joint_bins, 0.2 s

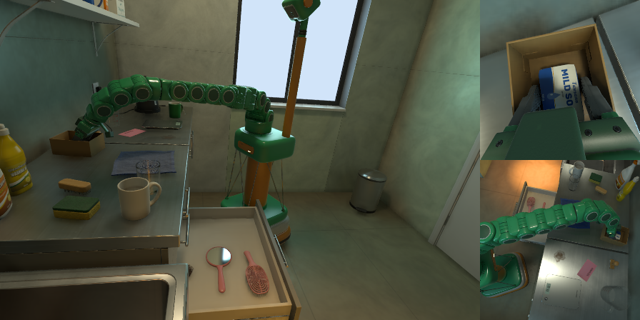R joints -22 27 13 1 -24 22 38, 1014 -51 446, 46 -35 -82, -60 -80 0, 68. Camera 1096 1156 861, -57 -72 -39, -80 59 8

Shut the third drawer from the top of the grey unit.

130 127 127 127 129 130 127 204
